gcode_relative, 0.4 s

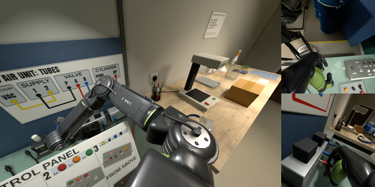R 484 -202 42, 24 -29 -93, -32 -92 20, 2, tips 17 34 107, 19 57 108, 7 45 63, -10 43 56, -22 42 50. L 397 301 352, 56 39 -73, 82 -13 56, 12, tips 18 -28 106, 17 -66 108, 7 -44 74, -10 -40 66, -21 -39 60. Base. Head -56 36. Camera 70 -71 577, 45 -67 -59, -83 -56 0

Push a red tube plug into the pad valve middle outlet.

T1 G91 G1 X-2.1 Y0.4 Z-0.4 A0.0 B0.0 C0.0 S0.4
T2 G91 G1 X0.4 Y0.1 Z-0.2 A0.0 B0.0 C0.0 S11.9
